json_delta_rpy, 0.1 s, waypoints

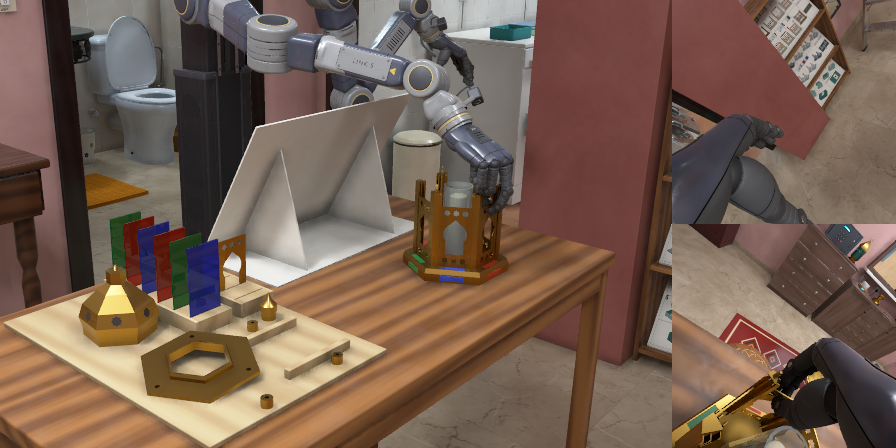R 786 -239 127, 11 -1 -99, 99 -11 11, 0, tips 14 39 124, 24 53 126, 7 54 125, -10 43 56, -22 42 51. L 243 549 171, 0 0 -100, -50 -86 0, 96, tips 15 12 123, 21 -106 124, 4 -106 125, -13 -107 122, -28 -104 102. Base. Camera 1395 -1450 553, -58 75 -33, 79 61 1

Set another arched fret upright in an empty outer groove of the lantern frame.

{"right": {"position": {"x": 0.0, "y": 0.6, "z": 0.7}, "grip": 0.09, "thumb": {"thumb_x": 0.0, "thumb_y": -5.1, "thumb_z": -0.1}, "index": {"index_x": 0.0, "index_y": 6.7, "index_z": 0.0}, "middle": {"middle_x": -0.1, "middle_y": 5.8, "middle_z": 0.0}, "ring": {"ring_x": -0.1, "ring_y": -0.4, "ring_z": 1.0}, "little": {"little_x": 0.7, "little_y": -1.0, "little_z": 0.9}}, "left": {"position": {"x": 0.1, "y": 0.0, "z": 0.0}, "rotation": {"roll": 0.5, "pitch": 0.1, "yaw": -0.5}}, "base": {"forward": 0.1, "left": 0.5, "turn_left": 0.0}}
